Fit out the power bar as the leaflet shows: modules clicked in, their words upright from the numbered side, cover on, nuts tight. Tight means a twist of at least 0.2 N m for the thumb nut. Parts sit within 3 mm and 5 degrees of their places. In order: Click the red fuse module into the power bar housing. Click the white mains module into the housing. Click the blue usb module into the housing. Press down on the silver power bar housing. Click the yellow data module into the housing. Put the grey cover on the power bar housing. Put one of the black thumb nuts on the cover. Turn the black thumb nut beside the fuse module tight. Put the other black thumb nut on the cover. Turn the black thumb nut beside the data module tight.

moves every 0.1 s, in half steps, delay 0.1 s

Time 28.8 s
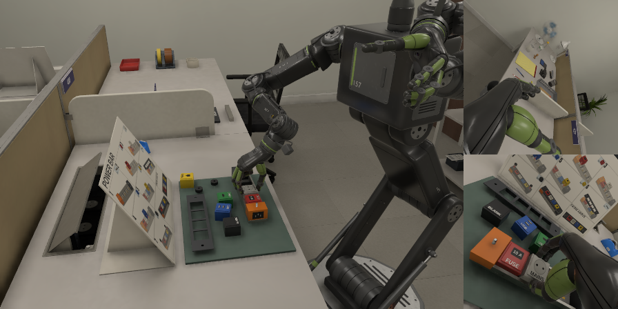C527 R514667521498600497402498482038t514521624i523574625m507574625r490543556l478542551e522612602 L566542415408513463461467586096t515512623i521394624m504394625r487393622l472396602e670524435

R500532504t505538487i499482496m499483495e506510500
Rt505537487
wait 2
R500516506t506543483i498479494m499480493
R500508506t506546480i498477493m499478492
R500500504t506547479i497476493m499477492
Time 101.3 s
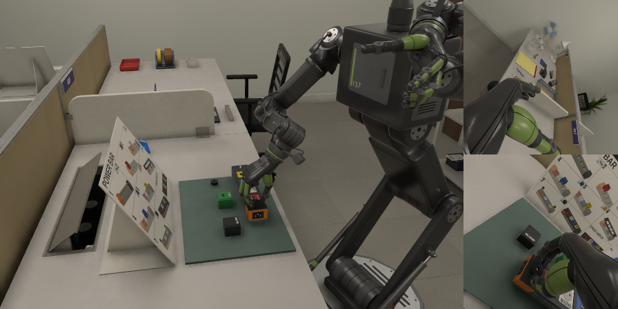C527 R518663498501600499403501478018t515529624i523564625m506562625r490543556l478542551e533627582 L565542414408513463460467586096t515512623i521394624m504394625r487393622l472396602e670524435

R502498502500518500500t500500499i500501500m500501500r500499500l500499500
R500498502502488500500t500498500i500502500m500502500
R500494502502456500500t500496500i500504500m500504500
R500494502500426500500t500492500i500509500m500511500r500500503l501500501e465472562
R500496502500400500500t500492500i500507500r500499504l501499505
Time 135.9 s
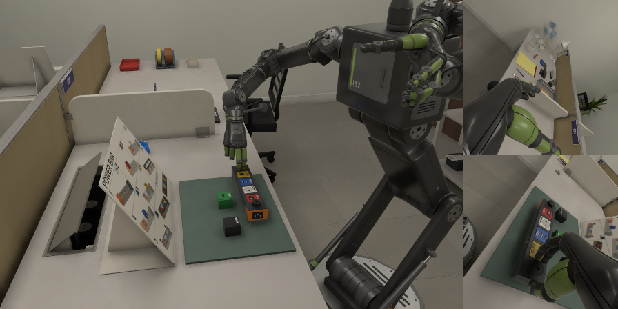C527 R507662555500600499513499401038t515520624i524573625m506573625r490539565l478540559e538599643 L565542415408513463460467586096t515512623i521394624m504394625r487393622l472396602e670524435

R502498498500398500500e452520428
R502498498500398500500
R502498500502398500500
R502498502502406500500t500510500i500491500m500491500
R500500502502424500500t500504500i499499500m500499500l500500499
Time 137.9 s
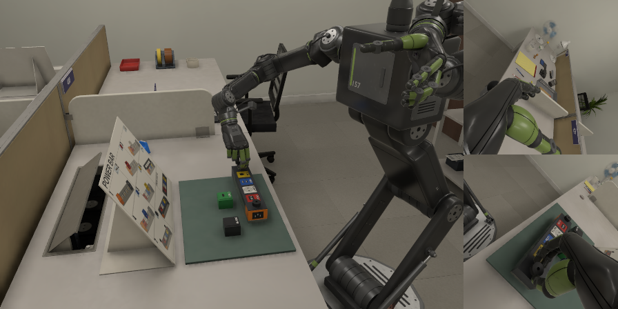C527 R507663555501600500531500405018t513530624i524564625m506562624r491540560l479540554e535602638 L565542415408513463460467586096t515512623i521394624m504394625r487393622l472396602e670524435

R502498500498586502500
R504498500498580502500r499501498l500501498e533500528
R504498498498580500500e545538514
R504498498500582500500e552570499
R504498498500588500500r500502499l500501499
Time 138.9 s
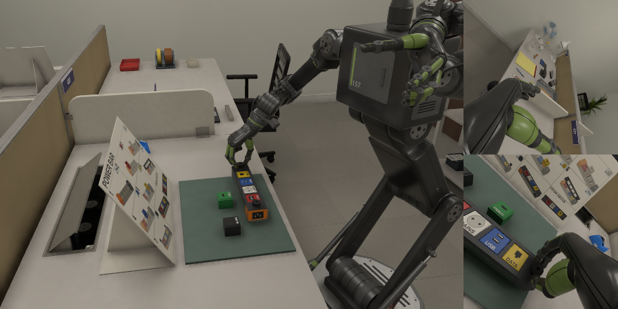C527 R507663556501600498403501477018t514530624i524564625m506562624r490542556l478542551e556624636 L565542415408513463460467586096t515512623i521394624m504394625r487393622l472396602e670524435

R500496498502548502500t503509498i499495499m500497499
R500498498502528502500t501502500i500499500m500499500
R500496498500506500500t500498500i500502500m500502500
R500494498500476500500t500497500i500504500m500504500
R498494498500448500500t501494500i500507500m500508500r500500501l500500501
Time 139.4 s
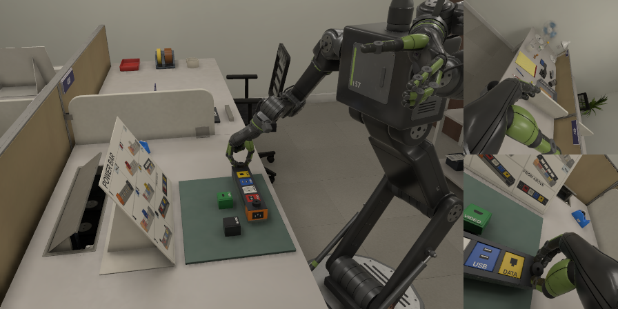C527 R507663555501600498400501503021t514528624i524565625m506564625r490542556l478542551e558634625 L565542415408513463460467586096t515512623i521394624m504394625r487393622l472396602e670524435

R498496500500422500500t501492500i500507500m500509500r500500503l500498504
R500498502500404500500t501494500r500499504l500499503e470408588
R502498502500398500500r500498507l500499504
R500498500498400500500r500499504
R500498500498408500500r500500504l501498504e453410528
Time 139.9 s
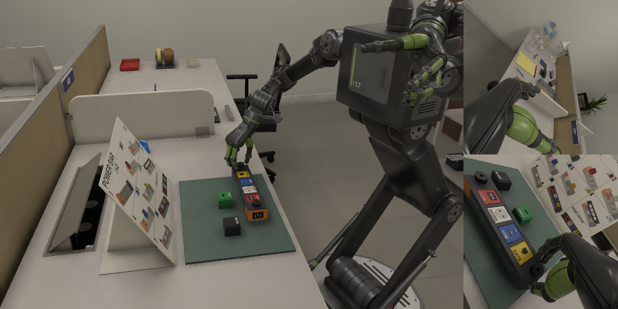C527 R507662555501600500429501430038t515520624i524573625m506573625r490541562l478541555e552615643 L565542415408513463460467586096t515512623i521394624m504394625r487393622l472396602e670525435

R498498500498414500500r500500502e449416513
R496498502498420498500r500500502l501499503e454440496
R496498502498424498500r500500502
R500498502498424500500r500500502
R502498500500414500500r500499501l500500501
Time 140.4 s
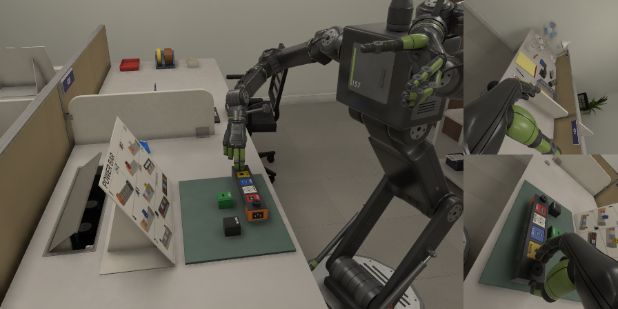C527 R507662555500600500499500400038t515520624i524573625m506573625r490541565l479539559e540598645 L565542415408513463460467586096t515512623i521394624m504394625r487393622l472396602e670524435

R502498498500402500500
R502498498500398500500
R502498500500398500500
R502498500502398500500
R502498500502402500500t500505500i500495500m500495500
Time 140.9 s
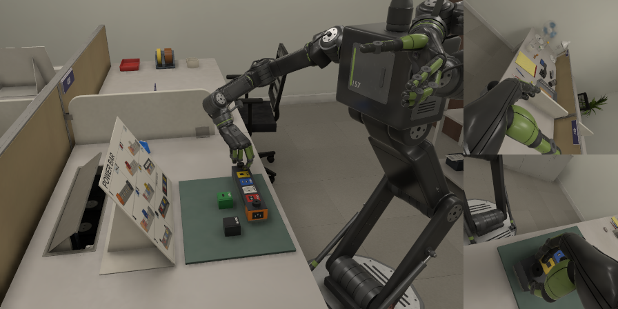C527 R507662555500600498579499439038t515520624i524573625m506574625r490540566l479539560e530605629 L565542415408513463460467586096t515512623i521394624m504394625r487393622l472396602e670524435

R500500500502418500500t500501500i500501500m500500501
R500502502502438500500t501506499i500498500m500498500r500500499l500500499
R502502502502466500500t500503500i500496500m500496500r500501500l501500500
R502498502502488500500i500496500m500495500
Rt500502501i500496500m500496500r500500501l500500501
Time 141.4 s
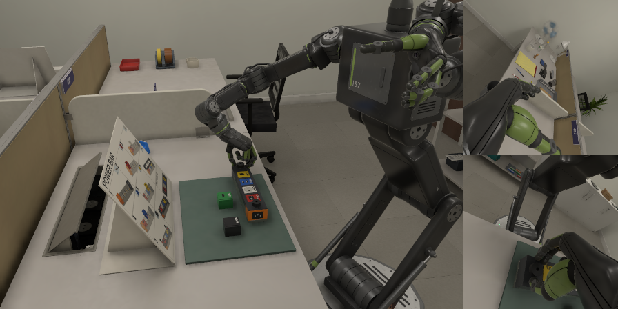C527 R507663554501600499600499492029t515525624i524569625m506569625r490540566l479539559e523607614 L565542415408513463460467586096t515512623i521394624m504394625r487393622l472396602e670524435

Rt500503500i500496500m500496500
Rt500503500
Ri499500500m500499500
Rt500507498i500499499m500498499r500500498l501500498
R502500502500508502500t501513497i499496499m500495498r500500497
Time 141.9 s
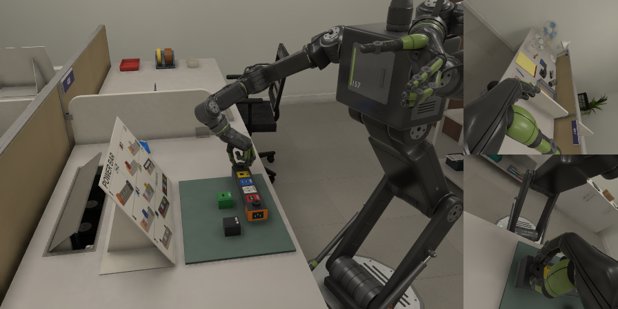C527 R507663555501600499600499492023t515527624i523565625m506565625r490540567l478539560e523607614 L565542415408513463460467586096t515512623i521394624m504394625r487393622l472396602e670524435

R502500502500538502500t501514496i500494499l501500497e509494530
R504500502500568500500t501514496i499494498m500495498r500500497l501500497
R504500502498588500500t502514496i499493498m500495498r500500497
R502500500498598500500r500500497l500500498
R502500500498602500500t504514496r500500497l500500498
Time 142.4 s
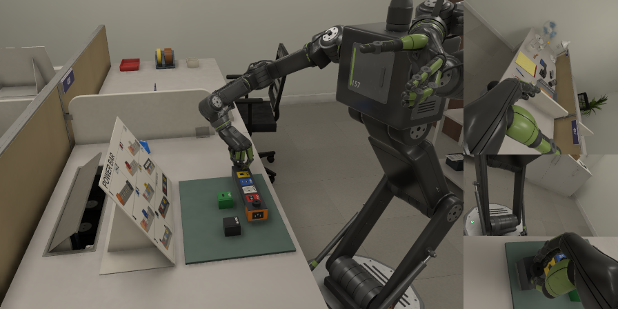C527 R507663555500600500581500442018t514530624i523564624m506563624r490540562l479539556e527606624 L565542415408513463460467586096t515512623i521394624m504394625r487393622l472396602e670524435

R502500500498602500500r500500497l500500498
R502500500498600500500e541468570
R502500500498598500500r500501497l500501498
R502500500498592500500
R504500500498584500500e538506530
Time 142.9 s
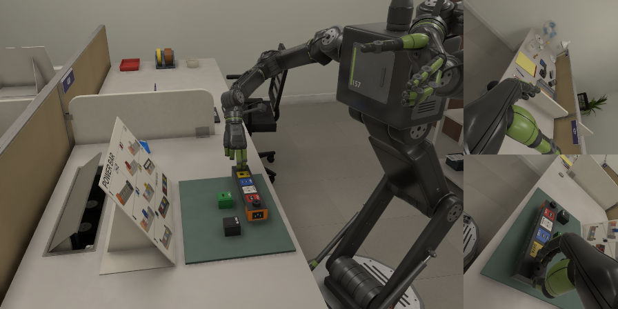C527 R507663555500600500501500400018t515530624i523564625m506562624r491540558l479540553e538600643 L565542415408513463461467586096t515512623i521394624m504394625r487393622l472396602e670524435

R504500498498582500500e549544516
R504500496500586500500r499501499l500501499e558576499
R502500498500592500500e557588481
R502498498500598500500
R500498498500600502500t505515496i499495499r500502499l500501499
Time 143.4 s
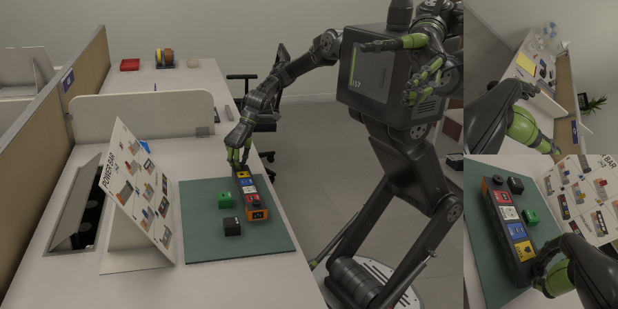C527 R507663555501600499427500431018t514530624i523563625m506563624r490541556l478541551e551612645 L565542415408513463460467586096t515512623i521394624m504394625r487393622l472396602e670524435

R500498498500594502500
R500498498500582500500
R500498498500566500500
R500498498502550500500t503509498i499496499m500497499
R500498498502528500500t501502500i500499500m500499500
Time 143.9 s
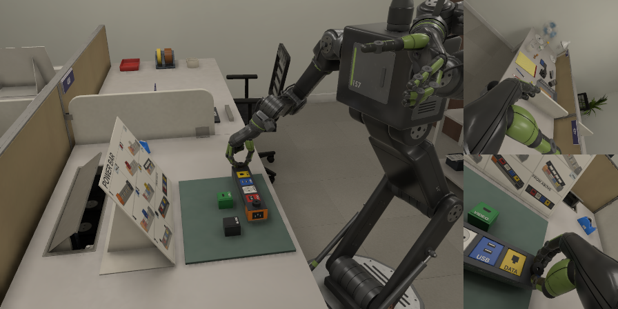C527 R507663556501600498400501499018t515530624i523564625m506563624r490543556l478542551e559633628 L565542415408513463460467586096t515512623i521394624m504394625r487393622l472396602e670524435

R500498498502504500500t500498500i500501500m500501500
R500496500500476500500t500496500i500504500m500503500
R498496500500448502500t500493500i500507500m500507500r500499501l500499501
R498496500500420502500t501492500i500507500m500509500r500498504l500498504
R500498500500404500500t501495500l500499503
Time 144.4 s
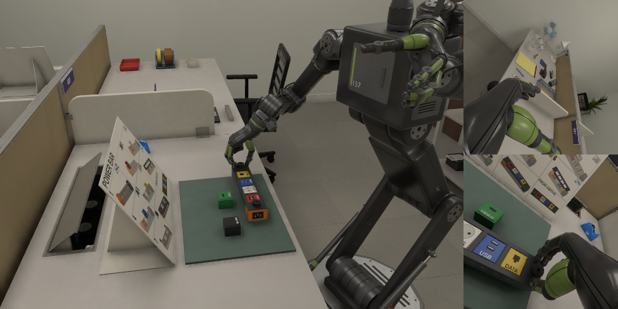C527 R507663555500600499402500479029t514524624i523569625m506568625r490542556l478541551e559631629 L565542415408513463460467586096t515512623i521394624m504394625r487393622l472396602e670524435

R500498502498398498500r500499506l501499505
R500498502498400498500i500501500
R500496500498408500500l500500503e446404535
R498498500498416500500r500500502l500500502e441410515
R496498502498422500500r500500502e450436498
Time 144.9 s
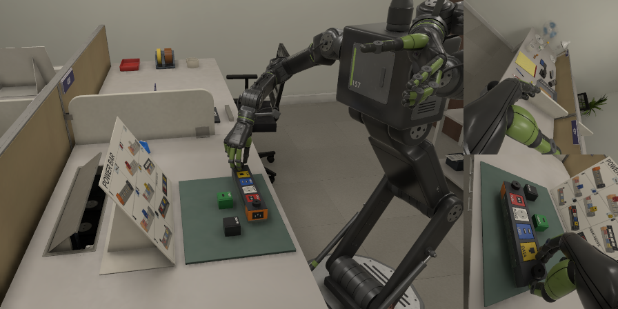C527 R508663555501600500457500410038t515521624i523573625m506574625r490541563l478540557e548607646 L565542415408513463460467586096t515512623i521394624m504394625r487393622l472396602e670524435

R496498502498422500500r500500502l500500501
R500498500498420500500r500500502l500500501
R502496500500410500500
R502496500500402500500r500499501
R502498498500398498500l501499501
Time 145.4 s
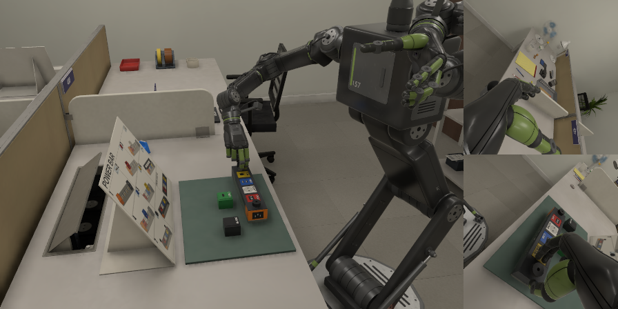C527 R507662555500600499534500406038t515521624i523573625m506574625r490541566l478540559e537602640 L565542415408513463460467586096t515512623i521394624m504394625r487393622l472396602e670524435

R502500498500398500500
R500498498502398500500
R500498500502402500500t500506500i500496500m500494500
R502500502502418500500t500509500m500490500
R502502504502440502500t500504500i500496500
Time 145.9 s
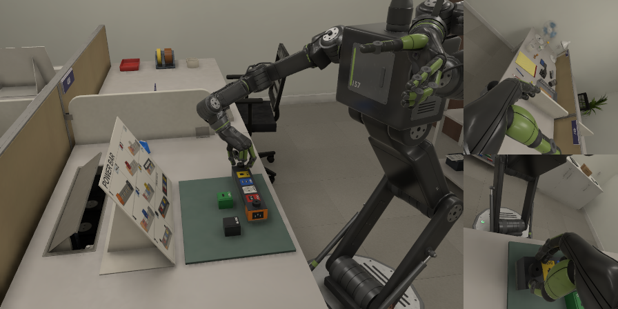C527 R507662554500600498596499472033t515523624i523571625m506571625r490540566l479539559e526607620 L565542415408513463460467586096t515512623i521394624m504394625r487393622l472396602e670524435

R500500502502468502500t500503500i500496500m500496500
Rt500497500i500496500m500498500
Ri500496500
R502500502t500502500i500499500
Rt501509498i500498499m500497499r500501498l500500498
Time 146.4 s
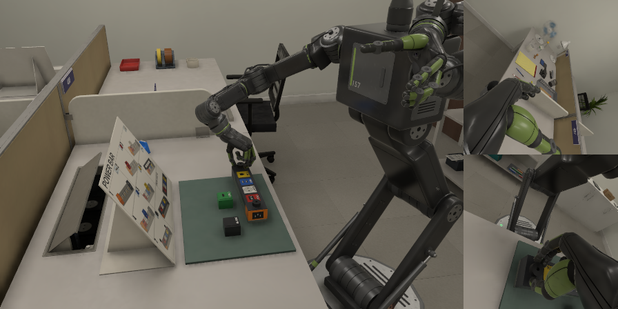C527 R507663555500600499600500492025t515525624i523565625m506564625r490540566l479539559e523607614 L565542415408513463460467586096t515512623i521394624m504394625r487393622l472396602e670524435

Rt501515497i500496499m500495498r500500497
R500498502500506500500t501515496i499494498m500494498l501500497
R502498502500534500500r500500497e507494526
R504498502500566500500i499494498m499493498r500500497l501501497
R502498502500586500500r500500497
